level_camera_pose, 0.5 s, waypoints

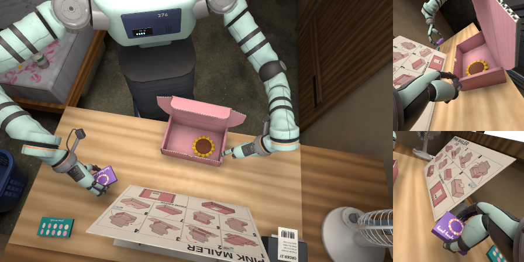R -261 742 147, 25 95 16, 50 1 -87, 50, tips 13 9 105, 17 71 105, 3 71 105. L 179 768 242, 1 99 14, 95 -5 31, 0, tips 28 -66 80, 24 -92 102, 5 -34 54. Base. Camera 1600, 4 92 39, 100 -5 0
R435685287525595516550501413050t500500500i500500500m500500500 L545692310501599514595495531000t500500500i500500500m500500500 B500500500

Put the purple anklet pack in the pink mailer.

R450682312515593533590501457035t501516498i500487499m500496500 L545693310503599514595493531000i499503501
